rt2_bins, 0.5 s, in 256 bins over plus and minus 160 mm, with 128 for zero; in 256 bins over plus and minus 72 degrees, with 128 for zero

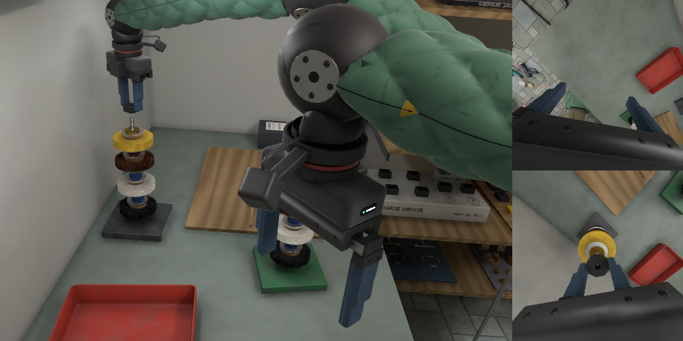R 660 -912 362, 0 0 -100, -27 96 0, 38. L 825 -124 475, 0 0 -100, 0 -100 0, 110. Base. Camera 1091 112 777, -56 -68 -48, -79 61 6

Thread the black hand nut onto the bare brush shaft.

0 128 128 125 128 128 128 254 128 128 128 128 128 128 0 128 128 128
